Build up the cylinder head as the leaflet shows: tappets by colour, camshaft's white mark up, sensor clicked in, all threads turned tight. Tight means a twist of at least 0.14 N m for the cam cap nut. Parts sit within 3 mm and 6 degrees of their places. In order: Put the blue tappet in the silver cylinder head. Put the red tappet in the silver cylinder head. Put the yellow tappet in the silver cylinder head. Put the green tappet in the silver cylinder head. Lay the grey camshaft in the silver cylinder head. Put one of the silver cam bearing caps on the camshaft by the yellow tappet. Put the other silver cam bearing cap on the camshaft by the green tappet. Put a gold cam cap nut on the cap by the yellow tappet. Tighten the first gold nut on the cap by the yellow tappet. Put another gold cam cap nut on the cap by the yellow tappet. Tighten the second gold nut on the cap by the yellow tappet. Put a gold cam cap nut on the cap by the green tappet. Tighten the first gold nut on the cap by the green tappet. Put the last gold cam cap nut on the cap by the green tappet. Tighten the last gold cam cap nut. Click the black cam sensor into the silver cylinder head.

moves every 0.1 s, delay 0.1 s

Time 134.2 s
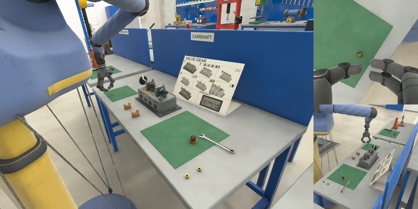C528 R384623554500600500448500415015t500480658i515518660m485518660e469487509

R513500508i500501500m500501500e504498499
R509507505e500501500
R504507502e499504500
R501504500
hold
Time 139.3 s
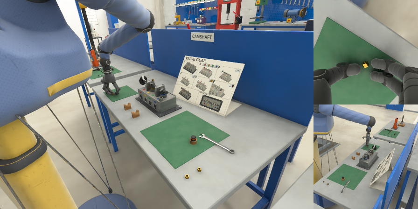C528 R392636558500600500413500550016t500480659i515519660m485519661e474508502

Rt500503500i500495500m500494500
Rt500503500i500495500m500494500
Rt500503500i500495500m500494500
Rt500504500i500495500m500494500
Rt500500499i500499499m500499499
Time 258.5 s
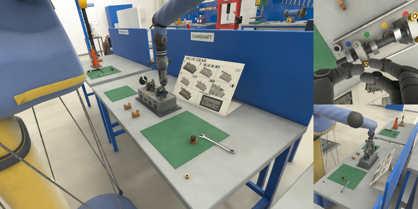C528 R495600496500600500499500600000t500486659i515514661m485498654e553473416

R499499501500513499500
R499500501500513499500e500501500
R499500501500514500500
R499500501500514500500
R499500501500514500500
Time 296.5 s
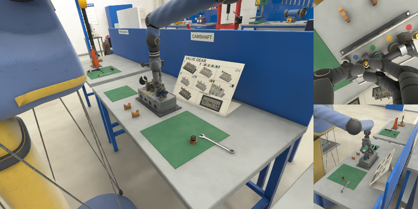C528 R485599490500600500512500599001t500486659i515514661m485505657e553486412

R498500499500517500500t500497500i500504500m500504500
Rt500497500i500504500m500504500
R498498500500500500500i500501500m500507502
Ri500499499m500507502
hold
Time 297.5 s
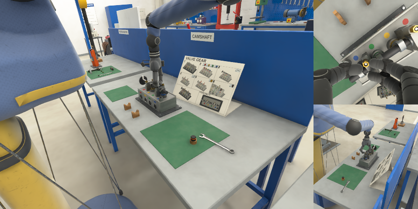C528 R485599490500600500505500600011t500482659i515517660m485515660e553485413

R497499504500450500500t500501500e500488504
R497499503500451500500e499488505
R496498502500451500500
R497498501500450500500
R496499502500450500500e498488506
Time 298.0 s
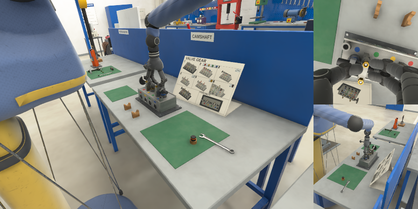C528 R485600491500600500425500566011t500483659i515517660m485516660e552479416

R495499501500450499500
R495499500500450499500
R495499499499450500500e498489505
R496499499499450500500e498486505
R496498499500451500500e499487505
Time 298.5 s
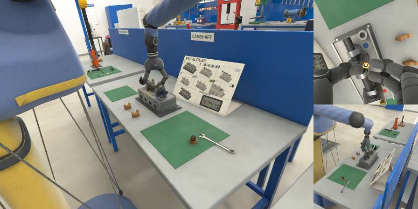C528 R483600492500600500404500471011t500483659i515517660m485516660e550471421

R496499498500451500500e498488504
R496498498500450500500e498486504
R497499497500451500500
R498499497500451500500
R499499497499450500500
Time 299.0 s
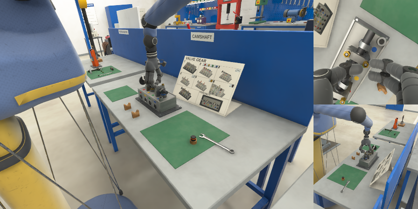C528 R481600491500600500455500410011t500483659i515517660m485516660e549465423

R499498497500450500500e496484505
R499499497500451500500
R499498497500451500500
R500498497500451500500
R501499497500450500500
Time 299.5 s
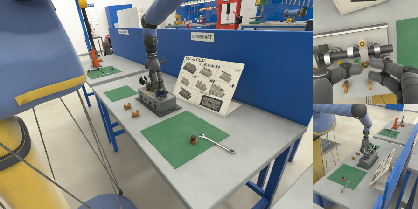C528 R482600489500600500552500414011t500483659i515517660m485516660e547456425

R502499498500451500500e496484503
R502499499500450500500t500505500i500495500m500495500
R502498500499450500500t500501500
R502498499499450499500i500495500m500495500
R502499500500451500500t500499499i500495500m500495500e494484506
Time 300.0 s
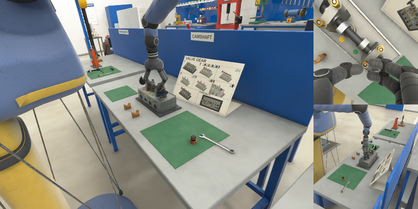C528 R483600488500600500598500480006t500484660i515513660m485512660e545449427

R502499500500450500500t500503498i500498499m500499499
R501499501500469500500t500506497i500496497m500498498
R498499500500507500500t500508496i500495496m500497497
R496499499500537500500i500494496
R496499500500549500500t500508496i500493496m500497499e508517492
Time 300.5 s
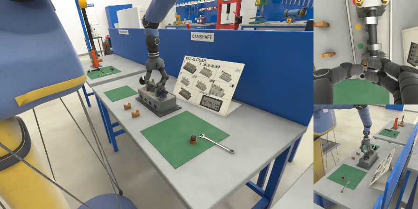C528 R484600488500600500594500534003t500484659i515512661m485508658e543443430

R496499500500550500500i500492496e507517493
R496499501500550500500e506518494
R496499502500551499500e507518493
R497499502501551499500e506518493
R497499503501550500500
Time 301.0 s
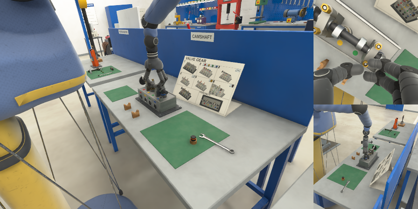C528 R482600488500600500585500447001t500485659i515513661m485505657e546452427

R498499503500550500500
R499499503500550500500e504516495
R499499504500549500500
R500499504500550500500
R500499503500551499500
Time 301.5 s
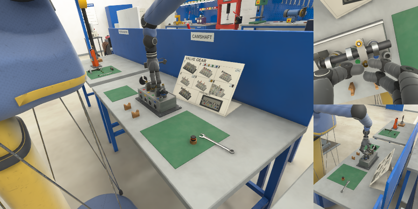C528 R481599490500600500511500401001t500485659i515513661m485505657e548460424

R501500503500550499500
R501500502500549500500e504513494
R501500502501550500500
R502500501500550500500
R502499501500550500500e503516493
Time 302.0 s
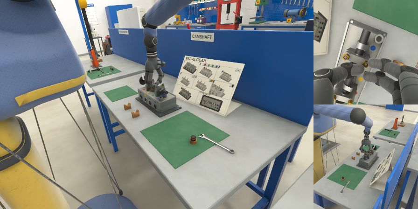C528 R482599492500600500422500438001t500485659i515513661m485505657e550470421

R502499501500550500500
R502499500500550499500e503514493
R502499500500549499500
R502499499500549500500e503512492
R502499499501550500500
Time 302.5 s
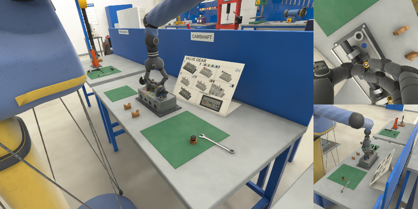C528 R484599492500600500403500524001t500486659i515514661m485505657e552477418

R501499498501550499500
R501499498500549500500e502512493
R501499498500549500500
R500499498500550500500
R500499498500549500500e502512492
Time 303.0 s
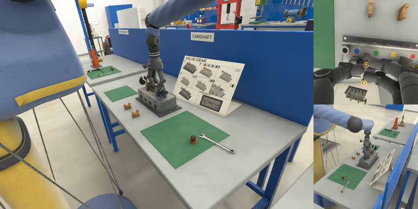C528 R485599491500600500452500588001t500486659i515514661m485505657e553482415

R500499497500549500500t500503498i500496498
R499499497500549499500t500500499i500501500
R498499498500544499500t500498500i500502500m500502500e501510495
R498499499500526500500t500497500i500503500m500503500
R498499500t500496500i500504500m500505500
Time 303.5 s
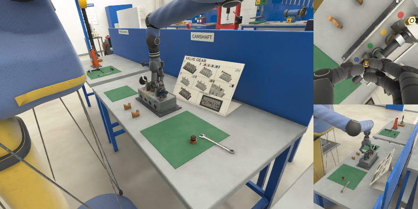C528 R485600489500600500536500593002t500485659i515515661m485505657e553488412

Rt500498500i500502500m500507501
Ri500500499m500507502
Rm500505502
Ri500499499m500503502
Rm500502501
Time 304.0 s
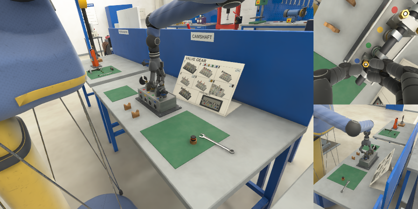C528 R485600489500600500543500590011t500482659i515517661m485514659e553488411

hold
R498498501
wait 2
R499499501500480500500
R499499502500460500500e500491503
R499499503500452499500
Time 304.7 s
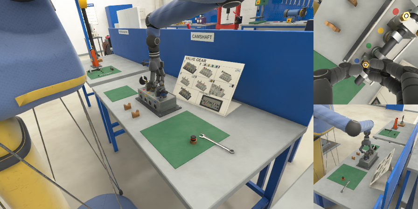C528 R485600490500600500533500594011t500482659i515517660m485516660e553488412

R499499503500450499500
R498499504500450500500e500490503
R498499503500451500500e499487505
R497499502499451500500
R496499502499451500500
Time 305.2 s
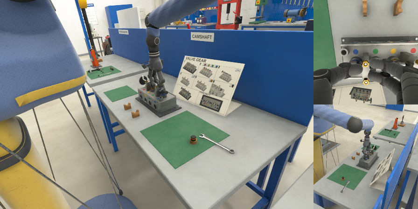C528 R485600491500600500446500584011t500482659i515517660m485516660e553481415

R496499502500450500500
R495499502500450500500e498488506
R495499500500450500500e498485506
R496498500500451500500
R496498499500451500500
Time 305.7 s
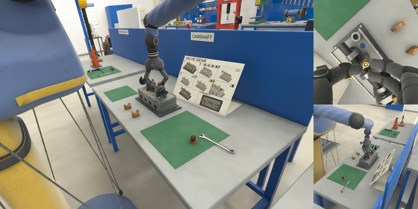C528 R483600492500600500400500509011t500482659i515517660m485516660e551474419

R495498499500451500500
R495499498500450500500e497487506
R496499498499451500500
R497498498500450500500
R498498497500451500500
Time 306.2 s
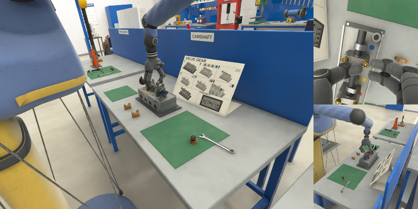C528 R482600491500600500439500421011t500482659i515517660m485516660e550466422

R498499496500451500500e497487504
R499499497500451500500e497485504
R499499497500451500500
R499499497500450500500
R500498497500450500500e497485503
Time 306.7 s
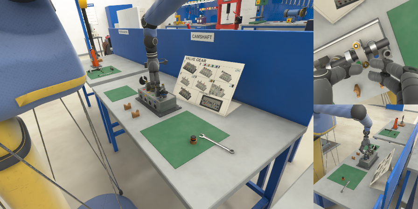C528 R482600489500600500525500403011t500482659i515517660m485516660e548459424

R500499497500450500500
R501499498500450500500
R501499498500450500500t500501500i500499500m500499500e495484505
R502498499500451499500t500505500i500495500m500495500
R502498500500451500500t500505500i500495500
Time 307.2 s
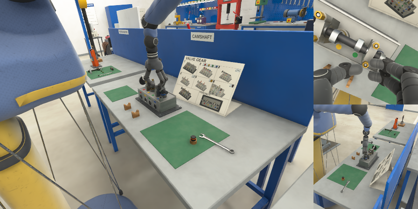C528 R482600488500600500588500453011t500482659i515516660m485516660e546452426

R502499500499451500500t500501500i500495500m500495500
R503499500500451500500t500499499i500499499m500495500
R502499501500453500500t500503498i500498498m500499499e493484506
R500499500500483500500t500511494i500492495m500494496
R497498500500521500500t500518488i500486492m500489492
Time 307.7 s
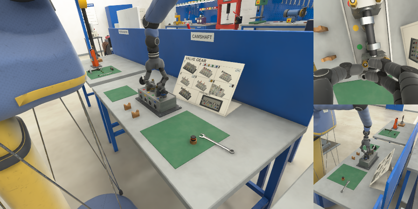C528 R484600488500600500592500539005t500483659i515513660m485509660e543443430

R497499499500544500500t500521485i500483490m500487492
R496499500500550500500i500482489
R497499501500550500500t500522485i500480489m500494498e507517493
R497499502500550500500i500479489
R497499502500551499500
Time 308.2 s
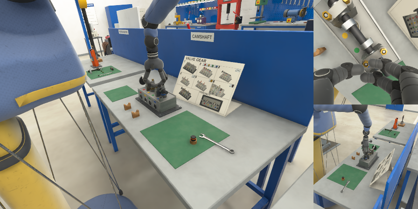C528 R482600488499600500595501468000t500486659i515514661m485499654e546451427

R498499502500551499500t500522484i500477487m500494496
R498499502500551500500e505517494
R498500502500551500500
R499500503500552500500
R499500503500552500500e506517492
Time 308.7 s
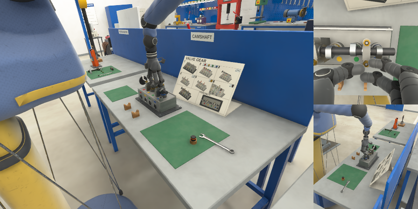C528 R481599490500600500533500405000t500487660i515514662m485499655e548460424

R500500502500553500500
R500500502500552499500
R500500502500552499500e504517494
R500499502501552500500
R501499502501552500500e504516492
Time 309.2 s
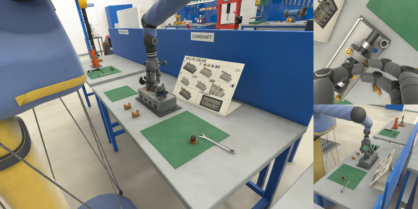C528 R482599491500600500451500413000t500487660i515514662m485499655e549466423

R501499501500552500500
R501499501500551500500
R501499501500552500500e502515494
R501499500500552499500
R501499500501551499500
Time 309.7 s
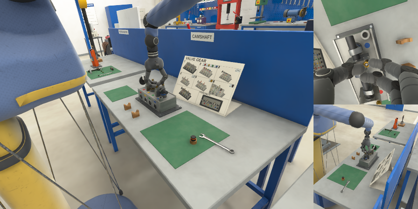C528 R483599492500600499400500498000t500487660i515514662m485499655e551475419

R501499499501551500500e503514491
R501499499500552500500
R500499499500551500500
R500499499500550500500e502512493
R500499499500549499500
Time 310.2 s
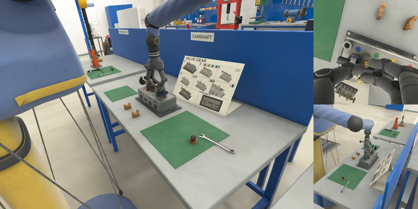C528 R485599491500600500432500573000t500487660i515514662m485499655e552481415

R499499499500549499500
R499499498501549500500
R499499498501549500500e501511493
R498499498500550500500
R497499499500547500500t500522484i500475485m500493496
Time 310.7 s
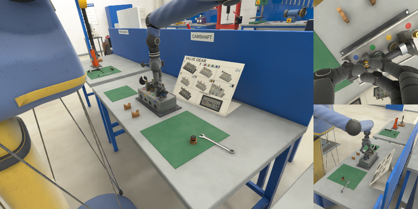C528 R485599490500600500514500599000t500487660i515515662m485499655e553486412

R498499500500529500500
R497499501500512500500
R497499502
hold
Rt500517488i500481489m500495496
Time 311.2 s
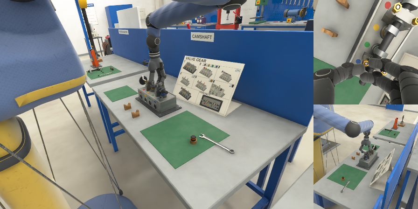C528 R485599489500600500556500583000t500487660i515514662m485499655e553489411

Rt500506497i500493497m500498499
Rt500499500i500501500m500501500
Rt500498500i500502500m500502500
Rt500497499i500504500m500503500
Rt500496499i500505500m500505500
Rt500494499i500504499m500513503
Rt500498499i500501498m500513503
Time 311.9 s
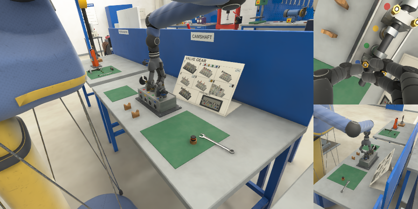C528 R485600489500600500556500583008t500481660i515519662m485505656e553490411

Ri500499498m500510503
Ri500498499m500506502
R499499500500497500500t500501500
R499499501500481499500t500501500m500502501e501493501
R499499503500463499500
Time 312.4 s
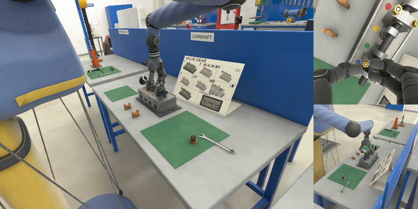C528 R485600489500600500552500585013t500481659i515517660m485516659e553490411

R499499504500454500500
R499499503500453500500
R499499502500453500500e500489503
R498499503500453500500
R498498504500453500500
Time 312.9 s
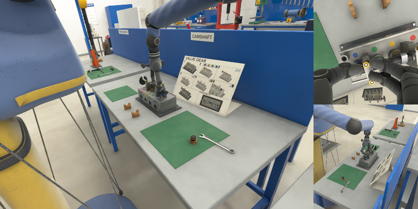C528 R485600491500600500472500596012t500482659i515517660m485516660e553484413

R497499503499457500500
R497499502500473500500
R498499500500490500500
hold
hold
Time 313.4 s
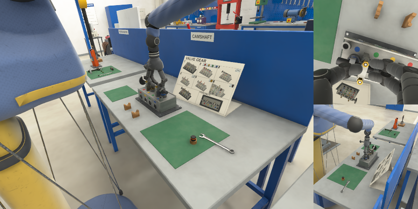C528 R485600491500600500429500570012t500482659i515517660m485516660e552481415

R498499500500502499500e500493502
R498499500500503499500t500504500i500496500m500496501e500488503
Rt500505500i500495500e500491502
Rt500505500i500495500m500495500
R498499500t500499500i500495500m500494500
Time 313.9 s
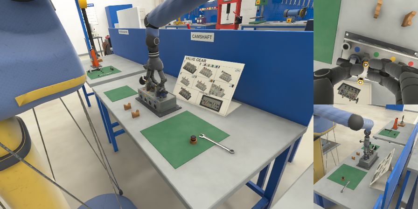C528 R485600491500600500431500572006t500485660i515513661m485513660e552477417

Rt500499499i500500499m500495500
Rt500504497i500496498m500498499
Rt500512493i500491495m500494495
Rt500514492i500489494m500493494
R498499500500501500500
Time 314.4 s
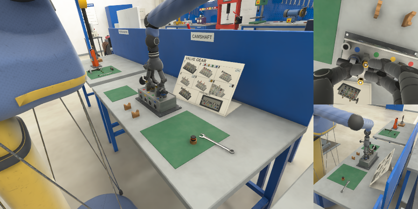C528 R485600491500600500431500572001t500485659i515513661m485504656e552477417

R498499500500506500500t500515490i500486492m500496498e500493501
R498499500500510500500t500516489i500484491m500496499e499485504
R498499500500512500500t500518487i500482489m500495498
R498499500500513500500t500520485i500480488m500495497e500498500
R498499500500513500500
